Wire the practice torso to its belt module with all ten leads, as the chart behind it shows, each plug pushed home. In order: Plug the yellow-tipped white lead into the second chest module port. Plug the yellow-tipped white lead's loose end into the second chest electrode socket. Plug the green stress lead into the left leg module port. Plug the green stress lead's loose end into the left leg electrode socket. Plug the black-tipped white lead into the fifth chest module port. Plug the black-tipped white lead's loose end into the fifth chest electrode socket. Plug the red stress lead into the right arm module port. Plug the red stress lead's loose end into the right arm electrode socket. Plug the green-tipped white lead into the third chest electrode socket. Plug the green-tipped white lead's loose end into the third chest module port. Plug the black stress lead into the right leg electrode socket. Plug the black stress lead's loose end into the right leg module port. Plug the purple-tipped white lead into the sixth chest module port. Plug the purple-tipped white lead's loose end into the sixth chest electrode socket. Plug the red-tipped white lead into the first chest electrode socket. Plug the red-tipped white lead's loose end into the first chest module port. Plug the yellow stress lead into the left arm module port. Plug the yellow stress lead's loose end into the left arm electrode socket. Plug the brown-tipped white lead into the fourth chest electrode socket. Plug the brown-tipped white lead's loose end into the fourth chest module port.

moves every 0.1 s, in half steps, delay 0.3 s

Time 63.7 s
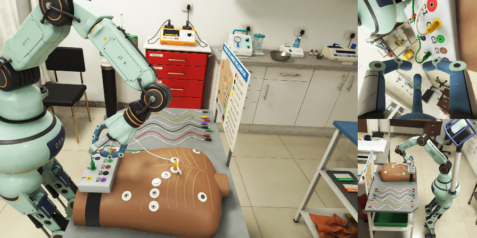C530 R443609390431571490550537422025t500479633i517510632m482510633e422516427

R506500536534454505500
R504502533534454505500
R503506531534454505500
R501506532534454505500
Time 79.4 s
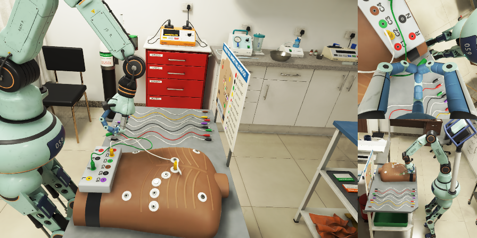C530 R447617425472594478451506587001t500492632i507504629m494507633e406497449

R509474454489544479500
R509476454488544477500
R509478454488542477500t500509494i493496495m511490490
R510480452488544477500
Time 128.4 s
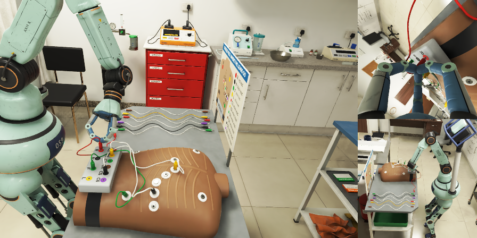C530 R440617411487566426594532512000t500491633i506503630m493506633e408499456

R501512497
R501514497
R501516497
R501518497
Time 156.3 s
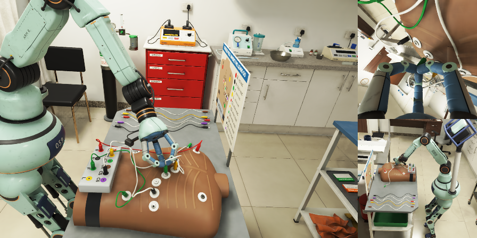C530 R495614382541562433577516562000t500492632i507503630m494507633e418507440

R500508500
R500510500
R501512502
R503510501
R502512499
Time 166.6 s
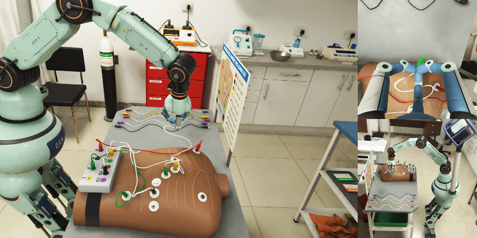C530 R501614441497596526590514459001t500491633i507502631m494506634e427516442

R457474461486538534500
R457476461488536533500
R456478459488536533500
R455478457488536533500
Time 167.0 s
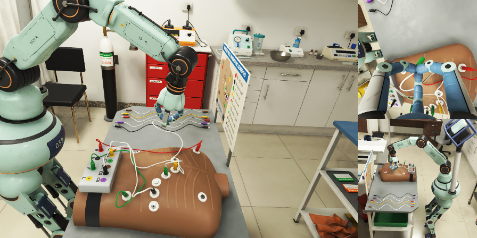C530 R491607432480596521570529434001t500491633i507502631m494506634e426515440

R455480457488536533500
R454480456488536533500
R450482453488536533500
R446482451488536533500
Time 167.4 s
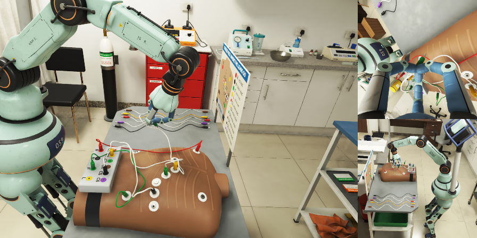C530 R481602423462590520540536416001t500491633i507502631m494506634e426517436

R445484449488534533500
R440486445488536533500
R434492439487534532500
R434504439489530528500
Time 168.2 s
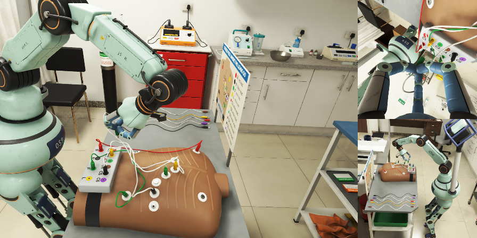C530 R454597400438571534475523406001t500491633i507502631m494506634e424521421

R497540499t500507496m509492492
R500530500t500506496m509492493
R500516500
R500506500
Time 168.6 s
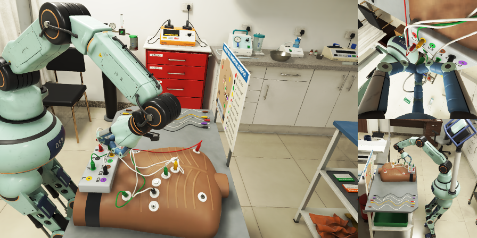C530 R451609397436568535471521407001t500491633i507502631m494506634e425526417

hold
hold
hold
R502502499
R504506500498502501500
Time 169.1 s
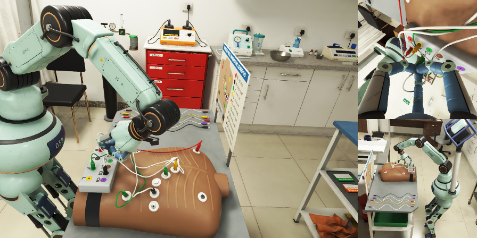C530 R451612397436569535471521407001t500491633i507502631m494506634e426528416

R504508500497502502500
R504508500497500502500
R506508499498498504500
R506508499498500504500
R502508499497500502500
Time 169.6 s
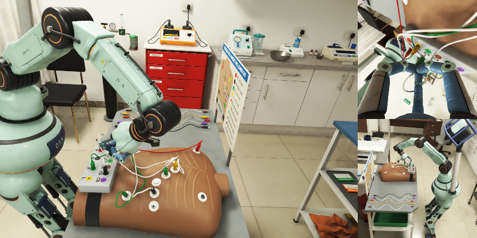C530 R451613397436568535470519407001t500491633i507502631m494506634e427529416

R497506499
R494504501500500500500
R494502501
R493502500
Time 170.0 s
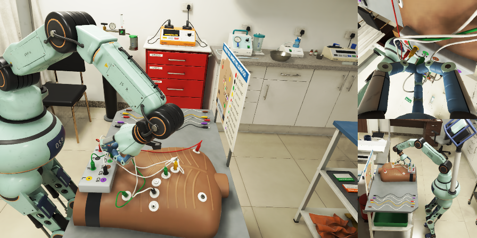C530 R452614397434568533470517406001t500491633i507502631m494506634e428531416

R494504499
R496504500
R496502500
R497504499t500507495i493497495m510492491
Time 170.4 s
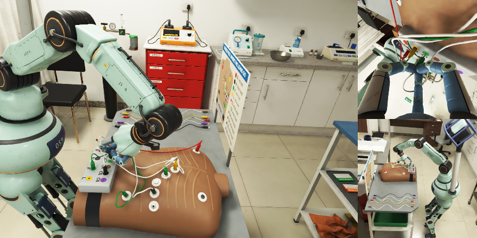C530 R451615397434568533470517406001t500491633i507502631m494506634e428530416

Rt500506496i494498496m509492492
R502504499
R503504501
R504506500t500507496
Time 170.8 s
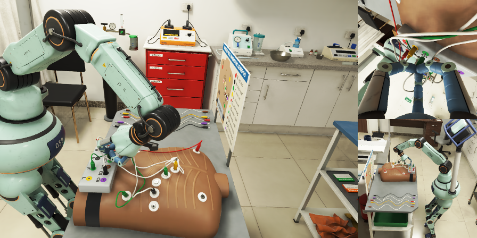C530 R450616397434568533470517406000t500491633i507502631m495506634e427530416

R504506500t500508495i492497495m510491491
Rt500508494i491497494m511491490
R503504501t500509494i491496493m512490489
hold
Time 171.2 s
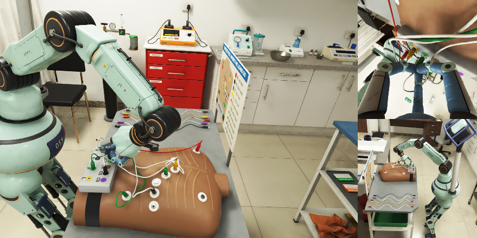C530 R450616397434568533470517406001t500491633i507502631m494506634e428531416

hold
hold
R500506500
R498510501
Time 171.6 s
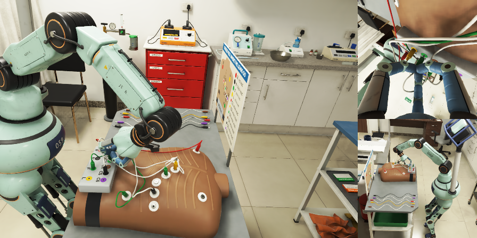C530 R451617397434568533470517406000t500491633i506502631m494506634e428531416

R498512501
R500514500
R500516500
R498518501
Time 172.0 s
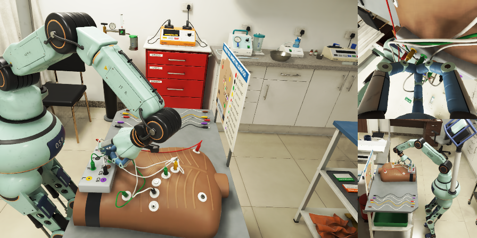C530 R451617397434567533470517406000t500491633i506502631m494506634e428532415

hold
R500510500
hold
hold
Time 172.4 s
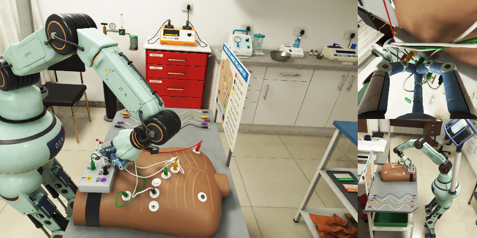C530 R450619397434568533470517406000t500491633i506502631m494506634e429532415

R502506499t500507495i493497495m510492490
R502500499t500500498i500502499m502496495
Rt500492500i509506501m492502498
R504496500t500489501i511508502m488504499
R510480501t500490501m488505500
R516464507499498498500t500495500m493504501
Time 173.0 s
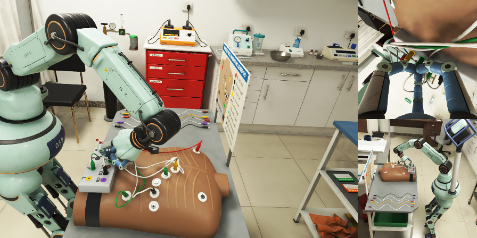C530 R451619397434568533470517406001t500490632i507503630m494506633e429532415

R529456524499496494500
R544458541498494489500
R556468560497492483500m501500500
R561480575494490478500
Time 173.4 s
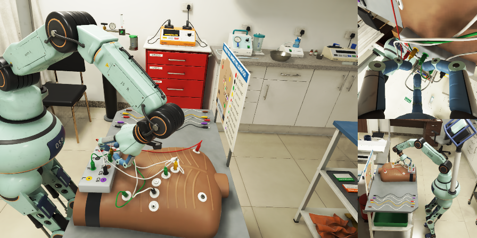C530 R453614398435569532471516406025t500479633i517510633m482510632e428531416

R563490583493486474500
R563496586494484468500
R563502586493484466500
R561504587492484465500
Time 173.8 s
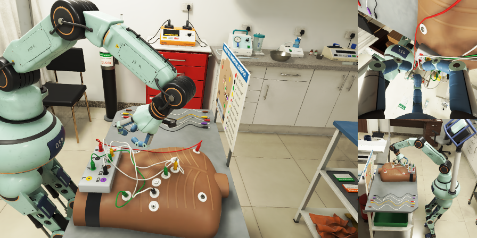C530 R466608412443578525481516403025t500479633i517510633m482511632e429525426

R560508585493484462500
R560512585492482460500
R558514586492480460500
R558516586494480459500
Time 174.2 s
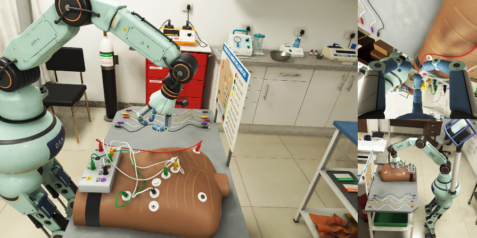C530 R481609431462591514497514401025t500479633i517510633m483511632e427518439

R559520584494480459500
R560524585491480459500
R557526585491482459500
R557528585492482460500
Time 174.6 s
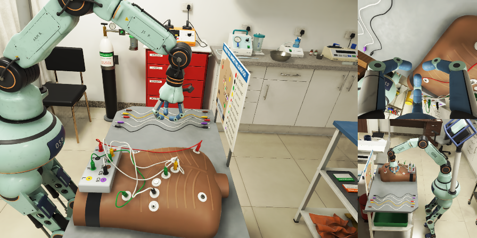C530 R495612450489599504515506401025t500479633i517510633m483511632e424512450

R558532582493482462500
R558536579492482465500
R558540579493484466500
R557546577494484468500
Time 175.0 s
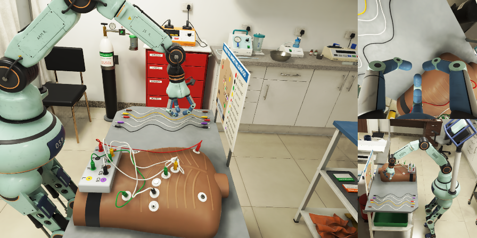C530 R508618468518598498529493404025t500479633i517510633m483511632e423511460

R556550571495486473500
R554556568495488477500
R547558558497492483500
R541558547498496489500
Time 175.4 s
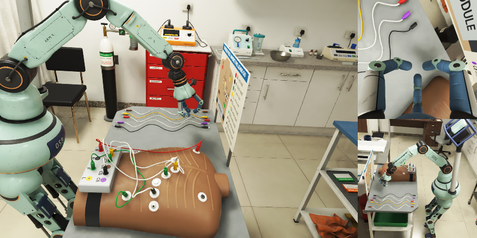C530 R522626486541591497537480409025t500479633i517510633m483511632e427517469

R534554533
R527550521
R520542509
R511530503
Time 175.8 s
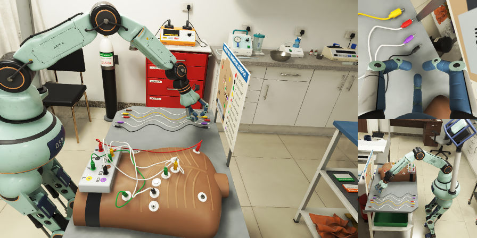C530 R532638498549587497540475412025t500479633i517510633m483511632e434530477

R504516500
R502506499
hold
hold
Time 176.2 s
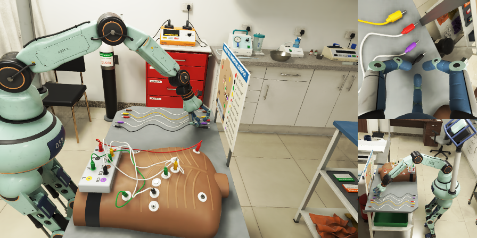C530 R535646501550587497539475412025t500479633i517510633m483511632e438539480

hold
R509508499500498500500
R516514499502494499500
R516520499502494499500
R512522500500496500500
R508520502
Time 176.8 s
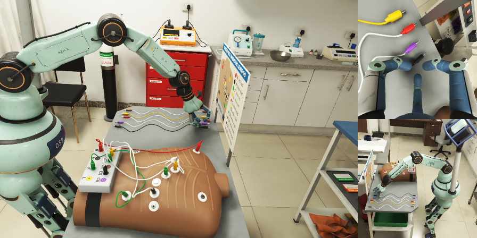C530 R536647500550587497540474412025t500479633i517510633m483511632e439541480

R506516501
hold
R500504500t500501500
hold
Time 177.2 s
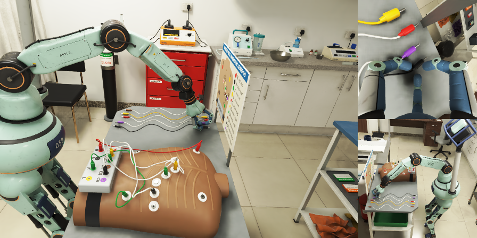C530 R539651501550587499543475413025t500479633i517510633m483511632e441545479

hold
hold
R502504499t500505500i496497500m504497500
R501506497
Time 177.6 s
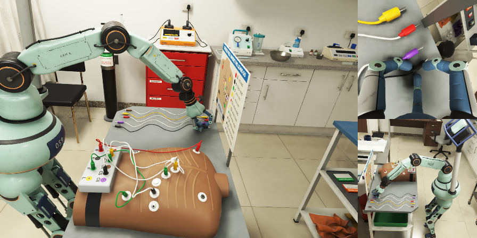C530 R539652501550586500543475413024t500480632i517510633m483511632e441546479

R501508497i496497500m504497500
Rt500504501i495498500m504497500
R502508499i495498500m504497500
R502510499t500504500i495498500m504498500
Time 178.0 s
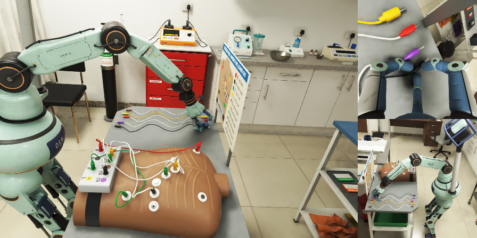C530 R539652501550586500543475413018t500483632i515508633m485509633e441546479

Rt500505500i495498500m505498500
Rt500500499i495498500m501500500
Rt500500499i497499499m500500499
Rt500503498i496498497m504498497
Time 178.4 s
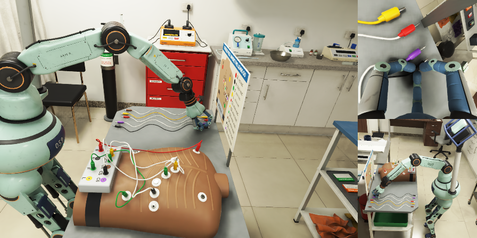C530 R539652501551586500542475413010t500487633i512506633m489506633e441547479

Rt500505498i494497496m506497496
hold
hold
hold
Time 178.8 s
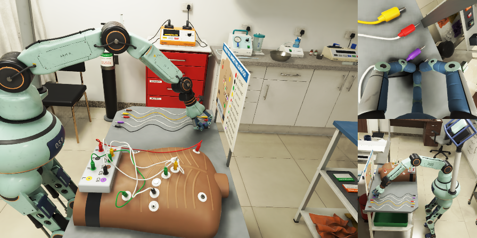C530 R539652501551586500542475413009t500488632i512507633m489506633e441547479

R502500499i496498499m507495496
R500490500t500505497i495497498m508494495
R501482502499498498500t500505497i495497498m507495495
R501476502t500505497m507495495
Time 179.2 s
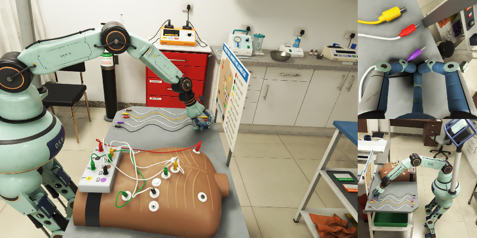C530 R539653501551586500542475413006t500489632i509505630m490507633e441547480

R500474500i497499499m506496496
R499476498t500505497i496498498m507495495
R500482500
R500488500t500506497
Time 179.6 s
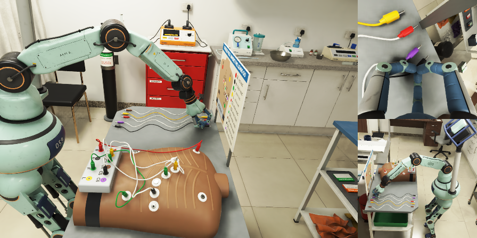C530 R539649501551586500543474413001t500490632i506503629m493506632e440544479

R500494500
hold
hold
Ri495497497m508494494
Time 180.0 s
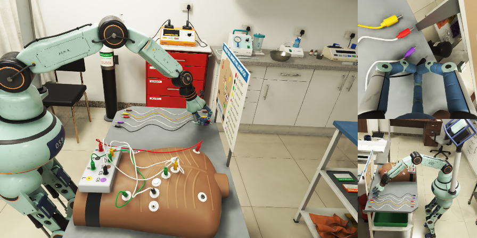C530 R539645501551586500543474414001t500491632i506503630m493506633e439541479

hold
hold
R497482499
R492462495
R484446486499502506500
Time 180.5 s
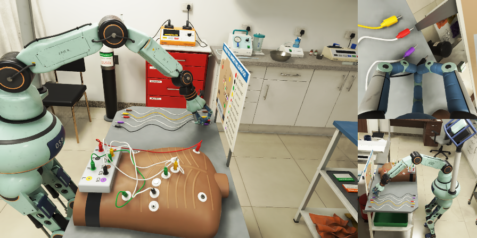C530 R539645501551586500543474413001t500491633i506503630m493506633e439541479

R474440476496506512500
R460436466494508518500t500507496m509493493
R447438455494510525500t500507495i493496495m510493492
R440444448492510529500t500508494m511492491
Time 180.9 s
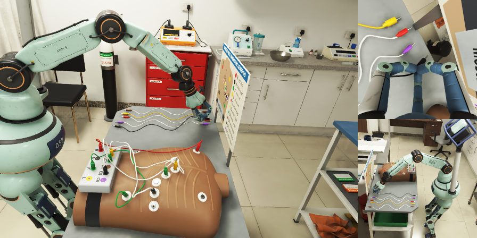C530 R537637499550587499543474413001t500491633i506503630m493506633e437535478

R435450444491512531500t500509494i492495494m511492490
R434456442491514534500
R430460440490514537500
R429464438489516540500
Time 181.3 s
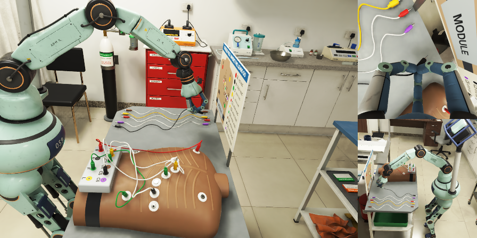C530 R526624490535593492541477412000t500491633i506503631m493506633e431524474

R428468436488516541500
R431472437488516541500
R431474437488516541500
R428476436489516540500
